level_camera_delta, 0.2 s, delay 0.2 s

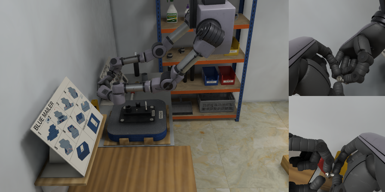R -339 880 1480, 10 69 -72, -99 11 -3, 0, tips 16 37 108, 21 50 109, 5 44 67, -12 41 59, -27 39 54. L -336 866 1472, -29 68 67, 71 63 -33, 5, tips 15 -31 109, 22 -57 110, 5 -44 74, -11 -40 66, -27 -37 59. Base. Camera 1143, -4 52 85, 100 7 0

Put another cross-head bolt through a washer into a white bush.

R500500500500500500501t501503499i500497498m500500500r500500500l500500500 L500500500500500500495t500496500i499505500m500500499r500500500l500500500 B500500500
